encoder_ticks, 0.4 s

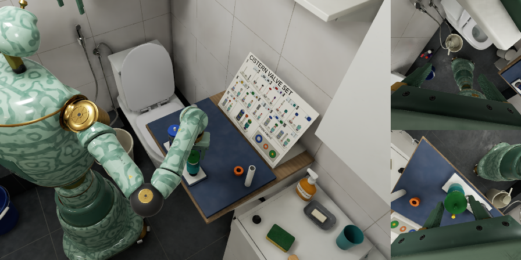R joints 119 118 -109 126 -140 124 120, 221 -513 155, 0 0 -100, -44 90 0, 59. L joints 135 38 -113 84 162 -121 83, 478 246 392, 0 0 -100, 0 -100 0, 110. Torso joints 420. Base. Camera -319 -826 1115, 53 30 -79, 50 -87 1
3398,3392,809,3481,452,3456,3414,59,3583,2483,767,3000,3895,666,2992,110,420,0,0,2048

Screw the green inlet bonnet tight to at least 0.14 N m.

3294,3384,874,3485,523,3369,2908,59,3582,2484,767,3001,3894,668,2992,110,420,0,0,2048
